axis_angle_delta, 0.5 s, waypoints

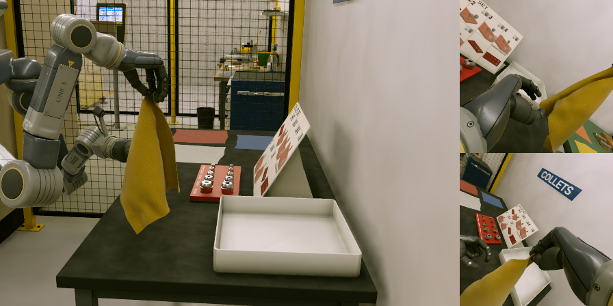R 541 -136 381, 28 32 -90, 60 67 43, 0, tips 15 44 124, 22 51 126, 5 47 125, -12 47 122, -28 49 110. L 503 -33 194, 46 -87 -19, -89 -45 -8, 25, tips 15 -27 124, 23 -67 125, 6 -67 125, -10 -40 66, -21 -39 60. Base. Camera 771 -1197 554, -5 96 -27, 100 6 2

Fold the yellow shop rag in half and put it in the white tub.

right position: 0.0 0.0 -0.6; rotation: 0.00 0.02 1.00 6.9; thumb: 0.6 3.5 -2.1; index: -0.4 -2.4 -1.2; middle: 0.0 -1.1 -0.7; ring: 0.0 0.0 0.0; little: 0.0 0.0 0.0
left position: 0.2 0.6 2.0; rotation: 0.20 0.13 -0.97 11.9; gripper: 2.6; thumb: 0.0 0.1 0.0; index: 0.0 -0.1 0.0; middle: 0.0 0.0 0.0; ring: 0.0 0.0 0.0; little: 0.0 0.0 -0.1
base: 0.0 0.0 0.0
